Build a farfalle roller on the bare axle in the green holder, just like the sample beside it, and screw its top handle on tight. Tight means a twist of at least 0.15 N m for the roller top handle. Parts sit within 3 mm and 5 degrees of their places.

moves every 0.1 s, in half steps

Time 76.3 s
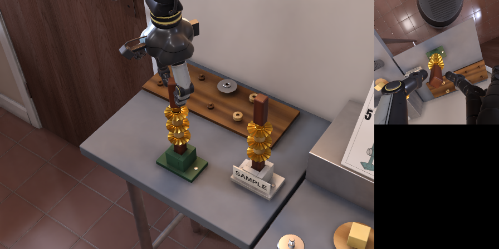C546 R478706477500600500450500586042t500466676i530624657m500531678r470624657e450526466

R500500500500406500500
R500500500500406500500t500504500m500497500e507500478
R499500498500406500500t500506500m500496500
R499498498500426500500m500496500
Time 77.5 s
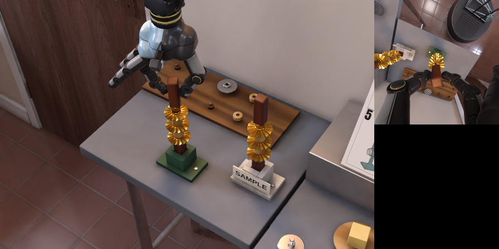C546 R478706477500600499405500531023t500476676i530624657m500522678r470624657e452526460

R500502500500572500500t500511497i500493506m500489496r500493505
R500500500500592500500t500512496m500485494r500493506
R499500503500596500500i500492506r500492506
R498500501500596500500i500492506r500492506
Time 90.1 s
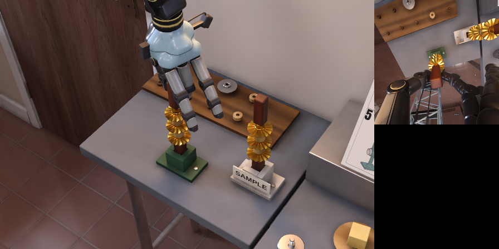C546 R479707476500600501548501412020t500477675i530614666m500520677r470612667e435534501

R498500501498586501500i500492505r500492505
R500500500500572500500i500492505
R501500497500550500500r500494503
R501500496500534500500i500494504r500494503
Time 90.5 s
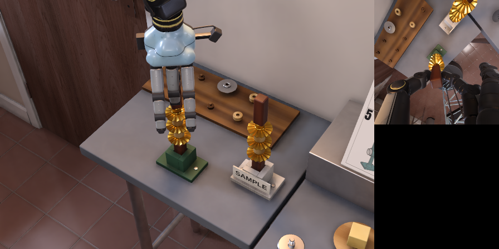C546 R479707476500600501500501400020t500477675i530605672m500520677r470603672e432537507

R499500498500528500500
R498500501500528500500i500497502r500495502
R500500500498528501500i500500499r500496502
R499500498498528501500r500496502
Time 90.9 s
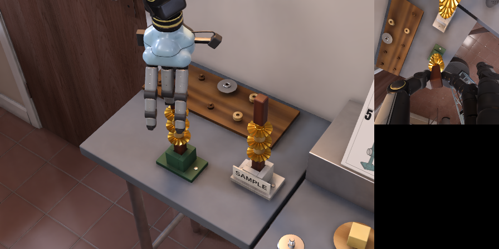C546 R479707476500600500480500402020t500477675i530601674m500520677r470597675e431538509

R500500500500528500500i500500499
R500500500500528500500i500496502e493506511
R499500498500528500500i500494503
R499500498500528500500
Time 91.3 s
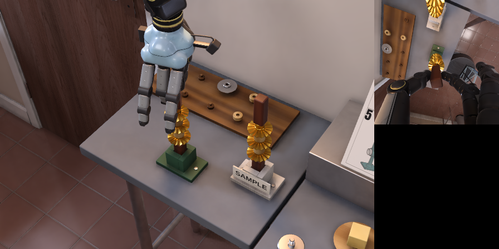C546 R479707476500600500461500408020t500477675i530598675m500520677r470595676e430540511

R498500501500528500500
R500500500500528500500
R500500500500528500500
R499500498500528500500e492508513
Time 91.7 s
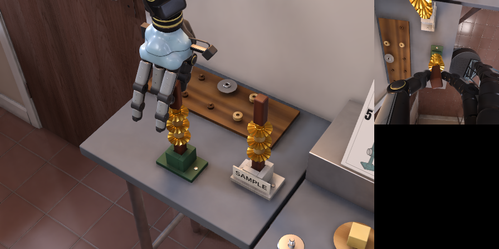C546 R479707476500600500443500418020t500477675i530596676m500520677r470595676e429540513

R497500499500528500500
R499500498500528500500
R500500500500528500500
R500500500498528501500
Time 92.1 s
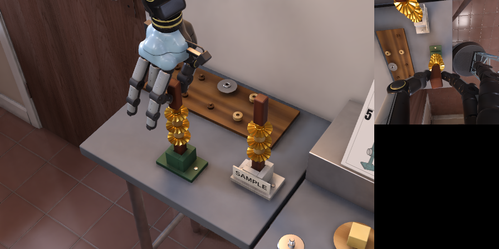C546 R479707476500600500428500430020t500477675i530596676m500520677r470595676e428542515

R498500501498528501500
R498500501500522500500
hold
hold
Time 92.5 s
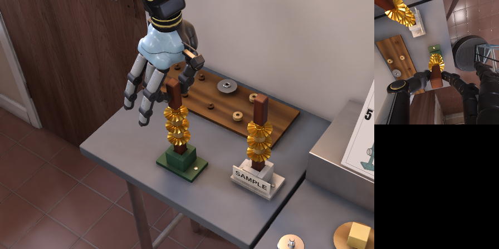C546 R479707476500600500419500442020t500477675i530596676m500520677r470595676e427542516

hold
hold
R500500500499494498500t500510497i500499500m500485495
R502500499500490500500t500503499i500499500m500496499
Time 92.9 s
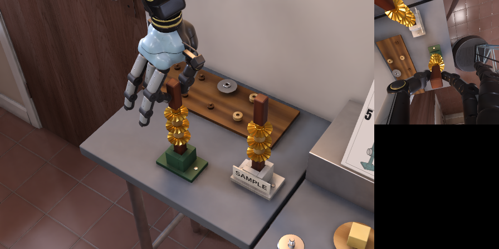C546 R479707476500600500420500441020t500477675i530595676m500520677r470595676e427542516

R500500500500492500500t500499500i500501500m500501500
R500500500i500501500
Rt500499500
R500500500500494500500t500499500m500501500
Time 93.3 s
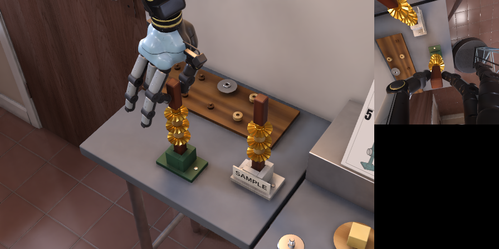C546 R479707476500600500422500438023t500475676i530596676m500522678r470595676e427542515

R500500500500466500500t500496500m500503500
R502500499500434500500t500492500i500511494m500509500r500511494e508490487
R502500499500416500500t500491500i500517490m500509500r500517491
R502500499500412500500i500518489r500519489
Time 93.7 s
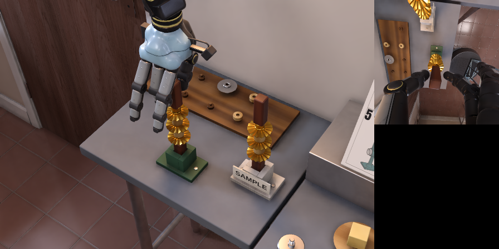C546 R479707476501600500450500413036t500469676i530604672m500528678r470604672e429541513

R501498502502412499500t500497500i500516489r500516489e516482473
R501498502502412499500i500513490r500512491
R501498502500412500500i500509492r500510492
R501500502500414500500i500506495
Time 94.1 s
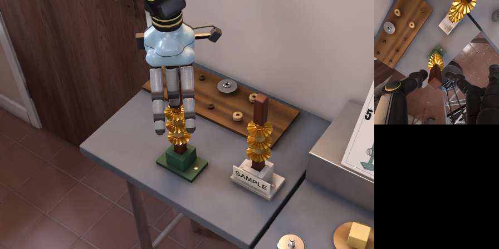C546 R479707476501600500510500401042t500466676i530621660m500531678r470622660e432537507

R500500500501414502500r500503497
R502500499501414502500
R501498502502412499500e519484464
R499500503502412499500r500503497
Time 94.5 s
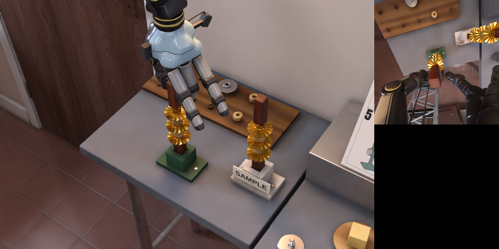C546 R480707477500600500566500425042t500466676i530625657m500531678r470621660e436534500

R498500501500412500500
R500500500500414500500r500505496
R501498502500414500500
R498498501500414500500r500503497
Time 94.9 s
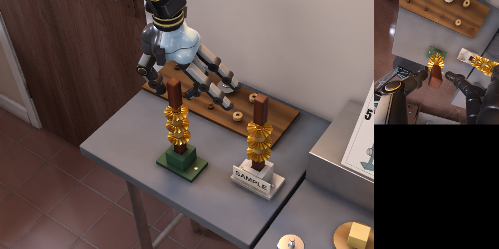C546 R479707477500600500597500477042t500466676i530625657m500531678r470624657e440530492

R498500501502414499500
R498500501503414501500t500501500m500499500
R500500500501414502500t500505500m500495500
R500498500500418500500
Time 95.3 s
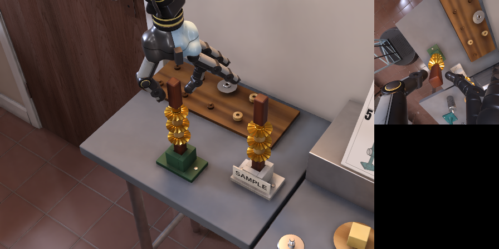C546 R479707477500600500593500537040t500467676i530625657m500530678r470625656e444528483

R498500501500448500500m500495500
R497500499500480500500t500505500m500495500
Rm500495500
Rt500504500m500495500
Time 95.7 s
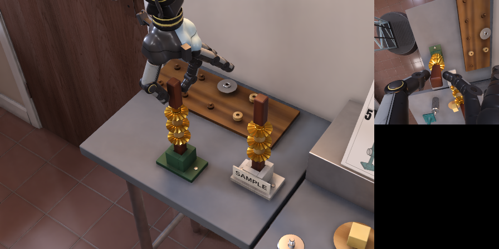C546 R479707477500600500581500558028t500473676i530625657m500524678r470625656e445528480

Rt500504500m500495500
Rt500504500m500495500
Rt500499500m500499500
R500500500500506500500t500505498i500497502m500492497r500497503
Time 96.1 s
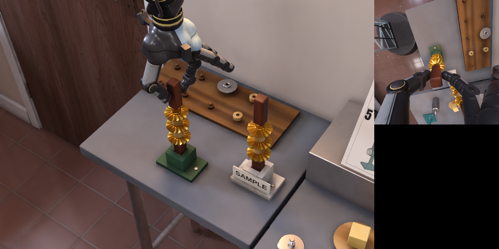C546 R479707477500600500582500558023t500475676i530625657m500521678r470625656e445528480

R500500500500518500500t500510496i500493506m500484493r500493506
R500500500500526500500t500514495i500493506m500479491r500493506
R502498499500530500500i500492506r500493506
R500498500500530500500i500492506m500480492r500492506e491502518
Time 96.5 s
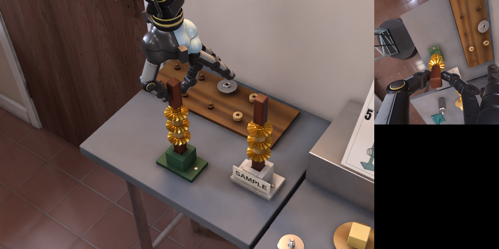C546 R479707477500600500589500545020t500476675i530617663m500519677r470619662e445528482

R500498500500530500500t500513495i500492506r500492506
R500498500500528500500i500492505r500492506
R500498500500528500500i500492505r500492505
R500498500500530500500i500492505r500493504
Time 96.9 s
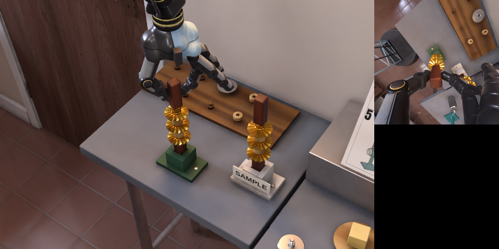C546 R479707477500600500597500525020t500476675i530607670m500519677r470609669e443529485

R500498500500530500500i500492505r500497502
R500498500500530500500i500492504r500495503
R500498500500528500500
R500498500500530500500r500498501
